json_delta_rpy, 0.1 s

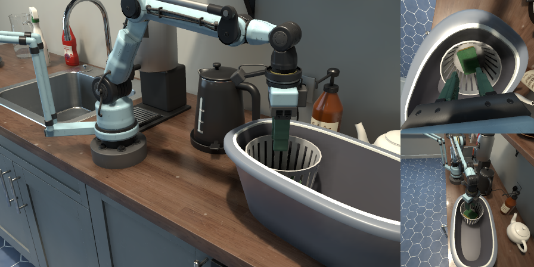R 302 372 186, 0 3 -100, -98 19 0, 40. Camera 1012 140 572, -89 8 -45, 10 100 -1

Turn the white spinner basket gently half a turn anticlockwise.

{"arm": {"position": {"x": 6.6, "y": -9.1, "z": 4.4}, "rotation": {"roll": 0.0, "pitch": -0.1, "yaw": -8.7}, "grip": 0.01}}
